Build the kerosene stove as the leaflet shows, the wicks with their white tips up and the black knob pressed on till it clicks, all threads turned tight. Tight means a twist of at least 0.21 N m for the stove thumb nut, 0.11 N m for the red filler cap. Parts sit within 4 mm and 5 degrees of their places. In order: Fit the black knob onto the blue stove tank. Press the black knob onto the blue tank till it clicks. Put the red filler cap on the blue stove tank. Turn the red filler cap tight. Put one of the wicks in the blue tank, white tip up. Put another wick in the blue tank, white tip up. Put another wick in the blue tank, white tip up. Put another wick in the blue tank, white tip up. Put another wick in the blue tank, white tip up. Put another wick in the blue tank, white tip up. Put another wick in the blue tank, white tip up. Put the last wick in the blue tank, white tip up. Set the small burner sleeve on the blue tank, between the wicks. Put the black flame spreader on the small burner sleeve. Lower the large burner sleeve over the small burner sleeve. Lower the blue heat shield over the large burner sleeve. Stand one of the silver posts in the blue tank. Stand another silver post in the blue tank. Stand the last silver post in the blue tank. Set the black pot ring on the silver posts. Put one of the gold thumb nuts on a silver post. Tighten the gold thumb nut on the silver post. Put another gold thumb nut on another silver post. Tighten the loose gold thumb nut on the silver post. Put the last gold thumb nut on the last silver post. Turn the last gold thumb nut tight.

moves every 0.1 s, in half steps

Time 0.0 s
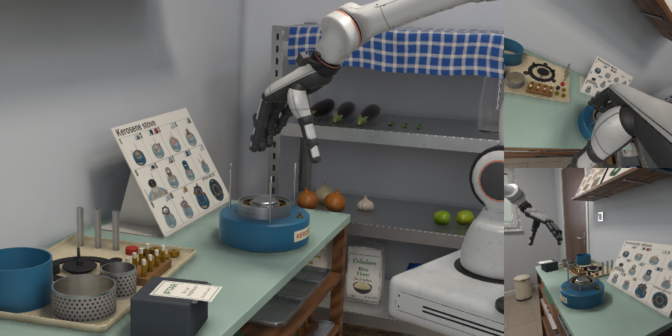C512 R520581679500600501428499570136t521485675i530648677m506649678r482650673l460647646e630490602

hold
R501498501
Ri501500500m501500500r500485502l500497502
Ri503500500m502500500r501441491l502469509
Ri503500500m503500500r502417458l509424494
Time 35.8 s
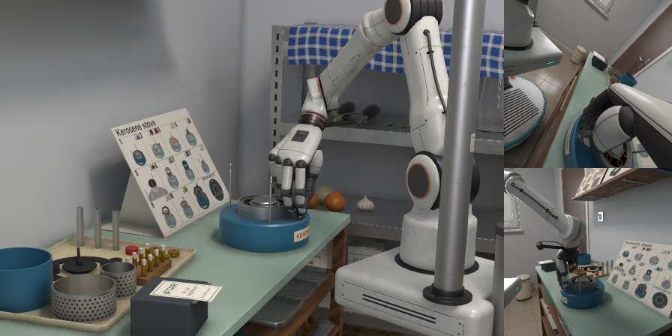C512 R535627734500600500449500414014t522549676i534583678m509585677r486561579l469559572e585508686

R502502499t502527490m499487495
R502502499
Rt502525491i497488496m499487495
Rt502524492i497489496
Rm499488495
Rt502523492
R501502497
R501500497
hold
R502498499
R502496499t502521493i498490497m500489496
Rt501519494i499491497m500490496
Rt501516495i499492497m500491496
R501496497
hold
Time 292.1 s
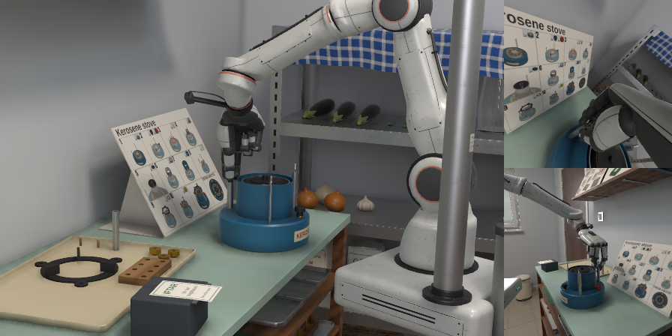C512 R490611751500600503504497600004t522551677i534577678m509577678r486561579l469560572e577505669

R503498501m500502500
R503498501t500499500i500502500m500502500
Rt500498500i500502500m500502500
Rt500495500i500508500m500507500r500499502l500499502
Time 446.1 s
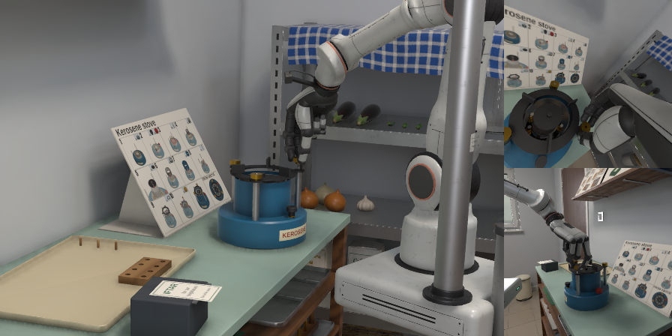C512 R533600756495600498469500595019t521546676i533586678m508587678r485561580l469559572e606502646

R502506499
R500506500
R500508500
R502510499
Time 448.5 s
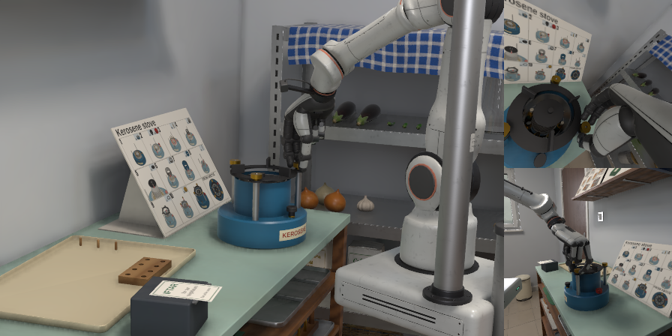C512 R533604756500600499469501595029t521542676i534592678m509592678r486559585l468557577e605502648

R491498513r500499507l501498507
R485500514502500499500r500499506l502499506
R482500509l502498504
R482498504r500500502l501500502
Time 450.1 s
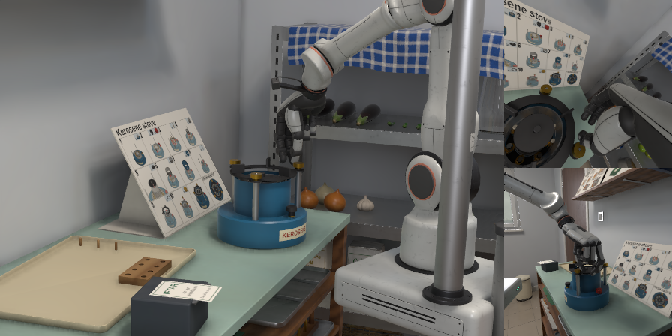C512 R529604768500600500469500595025t521546675i534592678m509592678r486558593l470555584e598501658

R521500501t498494501
R522500496t498493501
R522500491t499492502
R520500486t499492502
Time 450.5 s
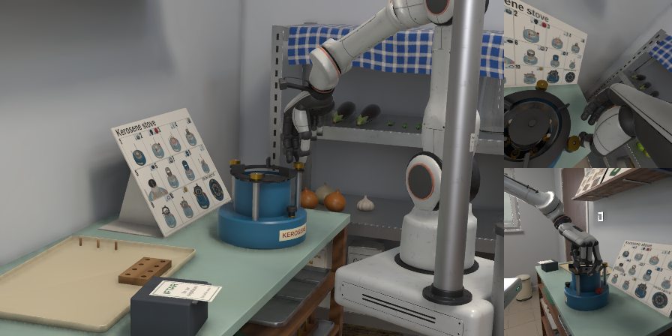C512 R534604767500600500469500595026t519545675i534592678m509592678r486558593l470555584e600501655

R516502483t500491502
R513502480
R507500479t503493501
R504500480t504495501
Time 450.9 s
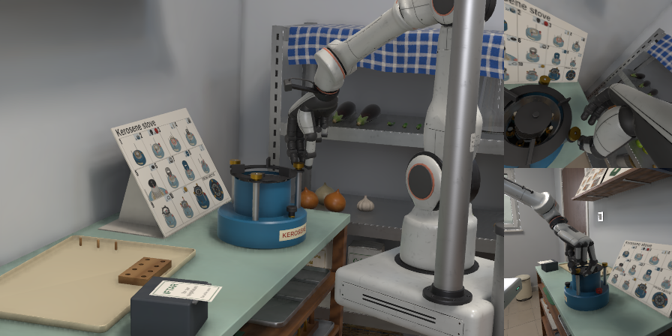C512 R536604763500600500469500595034t519537677i534592678m509592678r486558593l470555584e602502652

R498498483t504498501
R494500483
R490500485t503502500
R487498487t503504500
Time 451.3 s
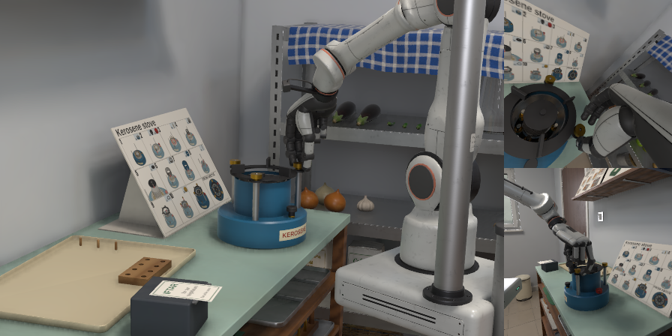C512 R535604760501600500469500595036t521535678i534592678m509592678r486558593l470555584e604502650

R484498490t503505499
R483500493t502506499
R480500496t503507499
R480498501t503508499
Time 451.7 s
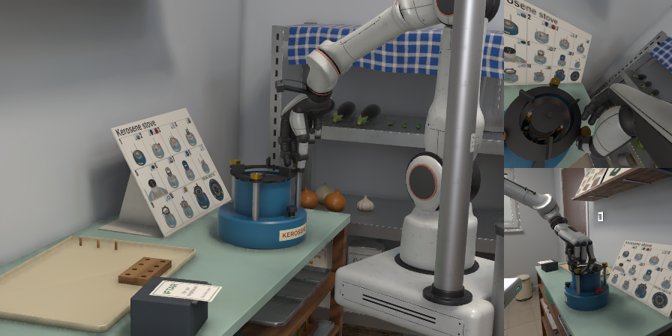C512 R531604758501600500469500595035t522536678i534592678m509592678r486558593l470555584e603502651

R479498504t503509498
R483498506
R486498512t503510498
R487498515t501509498
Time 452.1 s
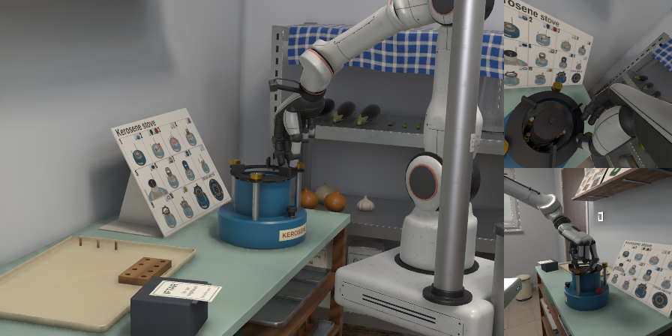C512 R527604759501600500469500595030t524541677i534592678m509592678r486558593l470555584e602501653

R493498517t499508499
R498500519
R502500521t497502500
R505500520t497499500
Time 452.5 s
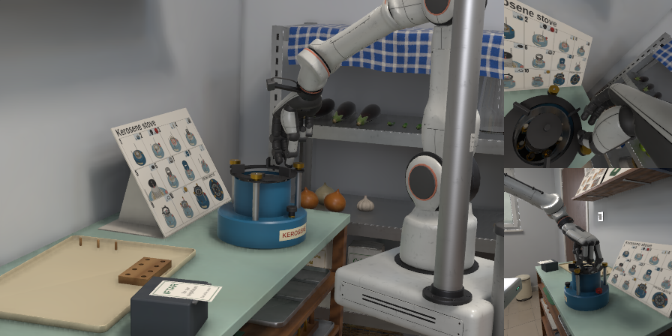C512 R526604764501600500469500595024t524547676i534592678m509592678r486558593l470555584e599501656

R509500518t496497500
R512498516t496496500
R516498514t496495501
R520500508t497495501
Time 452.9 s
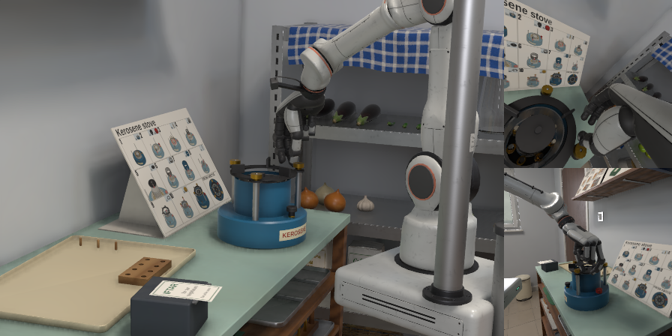C512 R529604767500600500469500595026t522545676i534592678m509592678r486558593l470555584e598501658

R521500503t497494501
R521500498t497494501
R522500496t497492501
R521502489
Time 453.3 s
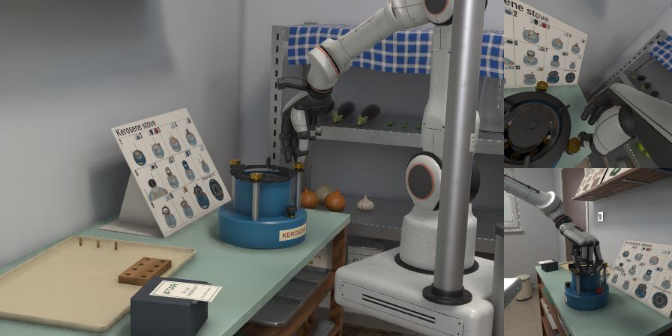C512 R533603768500600500470500595027t520544676i534592678m509592678r486558593l470555584e599501656

R519502484t499491501
R515502481t500491502
R512500479
R507500479t503494502
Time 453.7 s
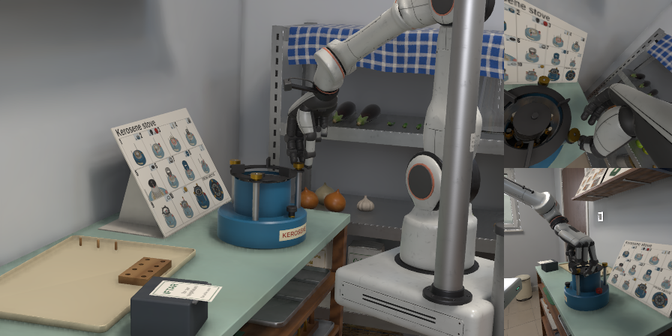C512 R536604764500600500469500595034t518537677i534592678m509592678r486558593l470555584e602502652

R502500481
R496500484t503500500
R493500486t503502499
R489498487t503503499
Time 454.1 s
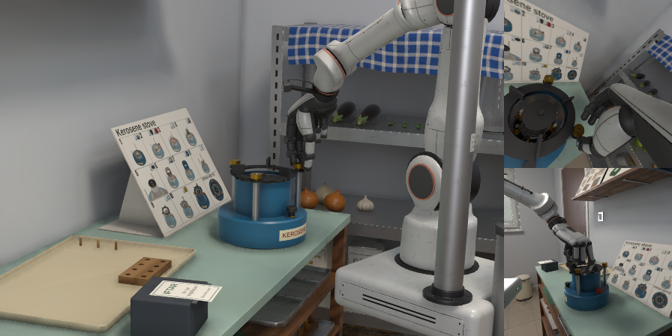C512 R535604760501600500469500595036t520535677i534592678m509592678r486558593l470555584e603502650

R487498487t503504499
R488498490t503506499
R494498496
Rt503507499
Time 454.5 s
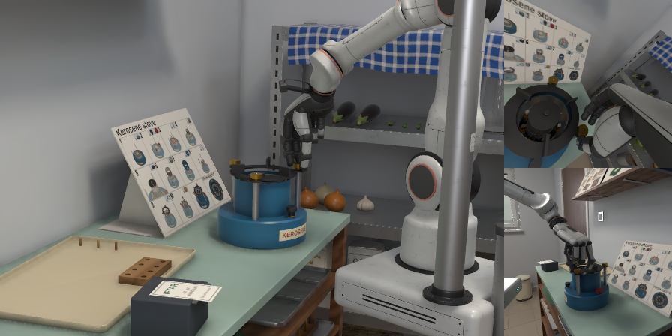C512 R533604759501600500469500595035t520536677i534592678m509592678r486558593l470555584e604502650

hold
Rt503508499
R494498501t504509499
R487498500t504509499
